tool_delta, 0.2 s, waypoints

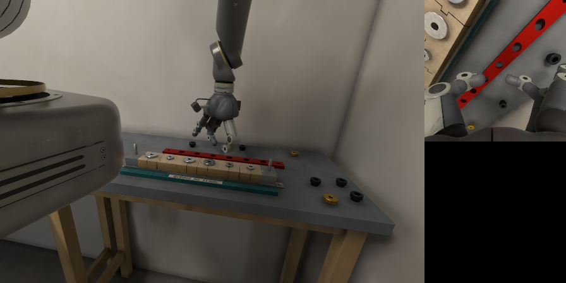R 34 227 585, -1 100 2, -49 -2 87, 38, tips 0 -32 156, 30 125 157, 0 30 160, -30 121 160. Base. Camera 268, 2 33 94, 100 -5 0

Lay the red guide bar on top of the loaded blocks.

R495497505500499539499t500494507i500497502m500493498r500501499 B500500500
